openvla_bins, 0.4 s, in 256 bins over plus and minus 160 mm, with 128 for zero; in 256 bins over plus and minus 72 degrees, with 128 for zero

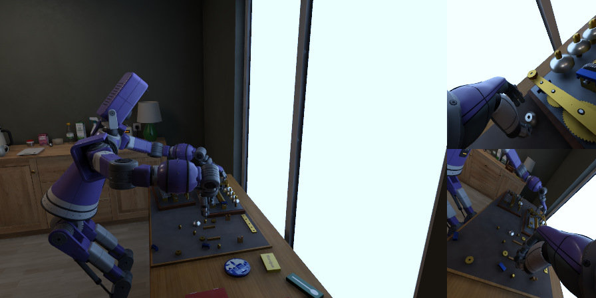R -73 256 1116, -1 96 27, -8 -27 96, 0, tips 15 42 124, 24 51 125, 6 50 125, -10 41 61. L -37 215 1818, 3 96 27, -100 5 -7, 48, tips 15 -15 124, 24 -79 125, 7 -78 125, -10 -41 66. Base. Camera 748, 0 -96 -27

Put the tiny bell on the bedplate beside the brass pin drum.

128 128 128 128 128 128 0 128 128 128 128 128 128 128 128 128 128 128 128 127 132 129 128 128 128 129 128 128 128 128 128 128 128 128 128 128 128 128 128 128 128
